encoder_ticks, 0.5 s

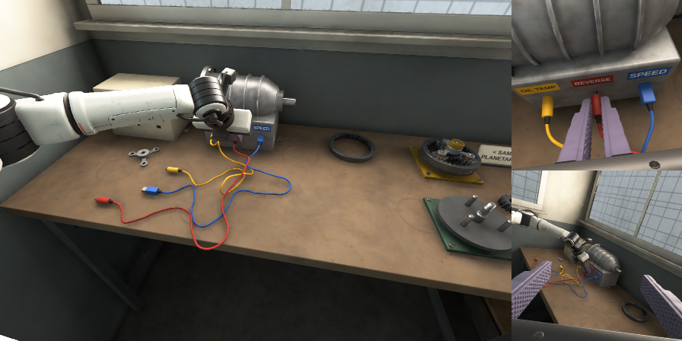R joints 0 50 62 117 -46 90 -34, 316 -335 1205, 50 86 -7, 86 -49 14, 128. L joints 87 43 -92 90 -128 65 64, 672 254 912, 64 9 -76, 13 -99 0, 13. Torso joints 319. Base. Head 18 42. Camera 149 25 1295, 71 22 -67, 30 -95 0
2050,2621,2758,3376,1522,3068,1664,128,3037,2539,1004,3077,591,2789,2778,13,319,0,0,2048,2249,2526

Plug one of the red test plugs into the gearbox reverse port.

2050,2622,2753,3374,1520,3066,1662,128,3034,2514,1009,3018,602,2770,2747,0,319,0,0,2048,2247,2526
